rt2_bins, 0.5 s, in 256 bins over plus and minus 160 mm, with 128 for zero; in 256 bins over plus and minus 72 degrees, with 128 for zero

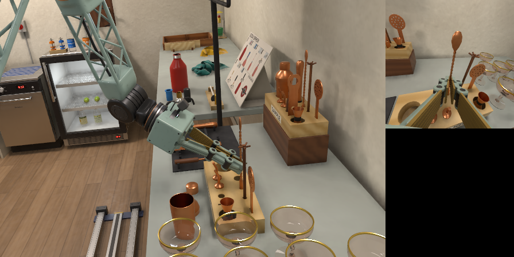R 748 -82 121, 41 -76 -50, -88 -47 0, 4. Camera 123 -583 613, 62 66 -43, 69 -71 -8

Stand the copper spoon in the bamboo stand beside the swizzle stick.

0 127 128 114 128 128 128 254
